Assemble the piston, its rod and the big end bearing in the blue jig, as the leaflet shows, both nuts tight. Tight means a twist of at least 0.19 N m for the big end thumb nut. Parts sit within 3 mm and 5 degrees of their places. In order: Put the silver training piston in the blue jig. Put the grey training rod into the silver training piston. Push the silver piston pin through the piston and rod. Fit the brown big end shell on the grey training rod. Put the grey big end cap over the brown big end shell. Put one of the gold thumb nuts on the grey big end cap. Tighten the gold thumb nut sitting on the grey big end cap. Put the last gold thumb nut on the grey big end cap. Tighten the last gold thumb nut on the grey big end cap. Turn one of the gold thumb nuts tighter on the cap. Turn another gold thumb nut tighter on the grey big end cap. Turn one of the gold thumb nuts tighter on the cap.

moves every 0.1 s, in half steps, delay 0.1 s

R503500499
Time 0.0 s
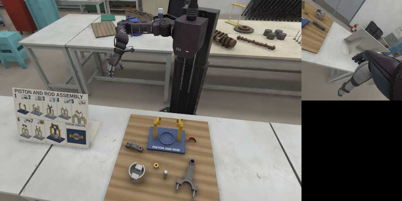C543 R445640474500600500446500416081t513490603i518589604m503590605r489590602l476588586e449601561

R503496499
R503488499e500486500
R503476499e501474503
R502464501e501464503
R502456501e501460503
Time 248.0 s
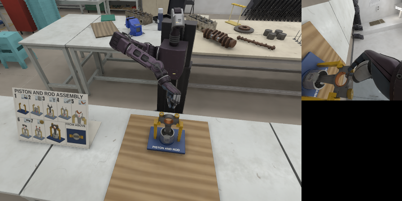C543 R524640397489580440591485462000t513529604i514544605m506536563r492534555l482532550e456588468

R487560494459472528500t500504500
R492556490462480527500t500504500
R497544488469488521500t500505500
R499532488476494515500t500503500
R501518494487498510500t501510496i502491496m500500499r500500499l500500499
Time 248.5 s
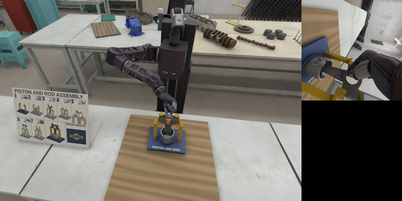C543 R521654394488552415599499485000t513533605i514544605m506536563r492534555l482532550e447610463

Rt501513495i502486495m500500497r500500497l500500498
Rt500504499i500495499l501500498
Rt500503499m500500497l501500498
Rt500504498i498496498m500500497r500500498l500500498
R502498496
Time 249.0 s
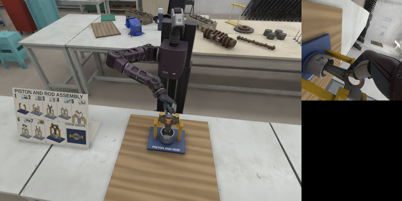C543 R521655393487550414599500485000t512533605i514542605m506536558r492534552l483533547e447611462

R500498491r499501498l500501499
R500500489
R502500490
R501500492i501496499
R501498494
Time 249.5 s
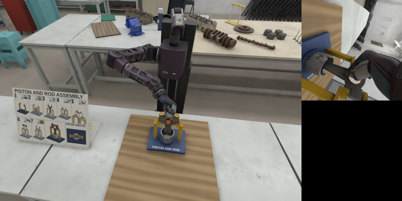C543 R521655391488550414599500486000t512534604i514542605m506536557r491535550l482533546e448611462

R500498496
Rt501504499
hold
hold
hold
R506496525i501497499r500500501
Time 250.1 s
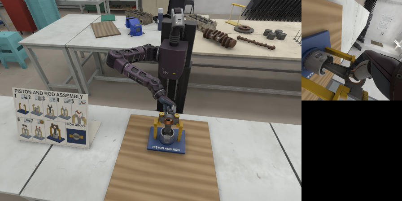C543 R520654390487550414599500485000t512533604i515542605m506536557r491535550l482533546e448610462

R510492551t501499499i500503500m500500502r500500502l500500501
R510488555t500492500i498511501m500500504r500499503
R508488545t500488500i497515501m500500505r500499503l500500501
R506492525t500490500i498512500r500499503l500500501
R505496509t500495500i499506499r500500502l500500501
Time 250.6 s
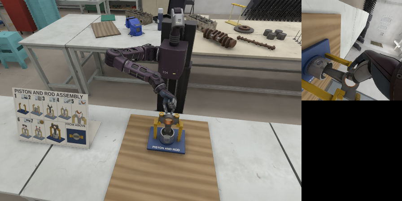C543 R522652401488550414599500485007t512525604i513554606m506536562r491534554l482533547e445610464

Rl500500501
Rl500500501
R502494501t500494500i499507500l500500501
R503472503t500483500i499517500
R504444506i500516500e507446519
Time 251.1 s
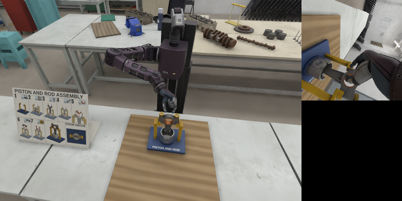C543 R522651401487550414599500485017t512519604i512561605m506536563r491534555l482533549e445609465

R504424511l501500501e511426529
R506414511i500503500
R504426511
R503446508i500499500
R503470503l500499500
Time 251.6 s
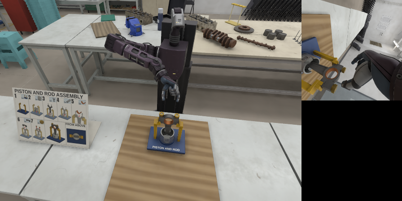C543 R522632404488550414599500486037t512505604i512574605m506536563r491534555l482533550e447592472

hold
hold
hold
hold
hold
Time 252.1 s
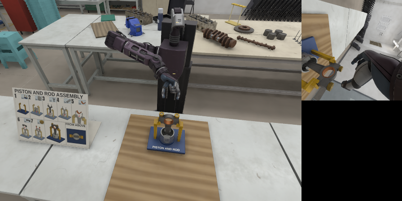C543 R522630404487550414599500485037t512505604i512573605m506536563r491534555l482532550e448589474

hold
hold
hold
hold
hold
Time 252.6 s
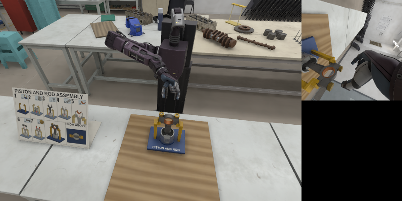C543 R522630404487550414599500485037t512505604i512573605m506536563r491534555l482532550e448589474

done
